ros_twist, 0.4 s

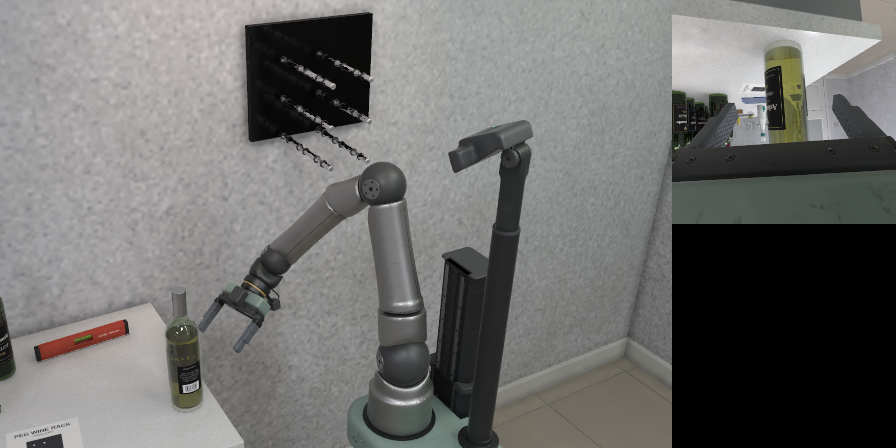R 350 -284 126, 78 27 -57, -33 94 0, 110. Base. Camera 882 1130 1179, -45 -77 -45, -87 50 2

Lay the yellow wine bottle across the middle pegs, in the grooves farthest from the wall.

twist: {linear: {x: 0.110, y: 0.039, z: -0.013}, angular: {x: 0.14, y: -0.44, z: -0.02}}
gripper: {position: 0.110}
cmd_vel: {linear: {x: 0.000, y: 0.000}, angular: {z: 0.000}}
